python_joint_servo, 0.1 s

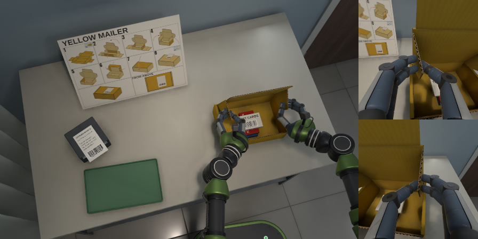R joints 2 -10 90 76 -54 11, 571 -125 962, 92 18 -35, 20 -98 5, 0, tips 0 -3 144, 12 13 147, -12 11 144. L joints -13 -12 92 75 -32 18, 563 75 965, 94 -6 -35, -7 -100 -4, 0, tips 0 8 145, 12 -10 146, -12 -6 145. Torso joints 778. Base. Camera 158 316 2144, 33 -6 -94, -14 -99 1
right.servo_j([0.041, -0.180, 1.566, 1.326, -0.944, 0.193])
right.gripper.move(0.000)
right.move_thumb(0.000, -0.003, 0.144)
right.move_index(0.012, 0.013, 0.147)
right.move_middle(-0.012, 0.011, 0.144)
left.servo_j([-0.223, -0.217, 1.603, 1.316, -0.566, 0.321])
left.gripper.move(0.000)
left.move_thumb(0.000, 0.008, 0.145)
left.move_index(0.012, -0.010, 0.146)
left.move_middle(-0.012, -0.006, 0.145)
torso.move(0.778)
base.move(0.000, 0.000, 0.000)

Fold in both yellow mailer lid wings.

right.servo_j([0.067, -0.182, 1.376, 1.621, -0.952, -0.298])
right.move_thumb(0.000, 0.011, 0.136)
right.move_index(0.012, -0.005, 0.140)
right.move_middle(-0.012, 0.007, 0.143)
left.servo_j([-0.246, -0.224, 1.422, 1.845, -0.542, -0.380])
left.move_thumb(0.000, -0.008, 0.137)
left.move_index(0.012, 0.007, 0.139)
left.move_middle(-0.012, 0.004, 0.141)
